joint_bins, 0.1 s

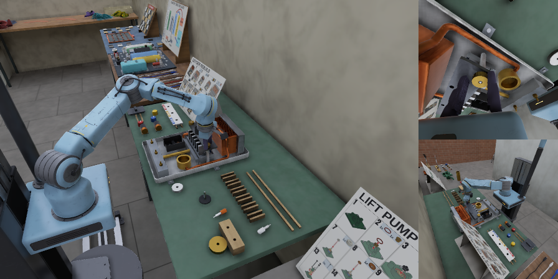R joints -43 69 -83 94 39 99 148, 608 20 102, 0 0 -100, -71 -71 0, 35. Torso joints 455. Base. Camera 284 -844 772, 30 77 -57, 92 -38 -3

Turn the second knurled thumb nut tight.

128 128 129 127 128 128 127 125 128 128 128 128
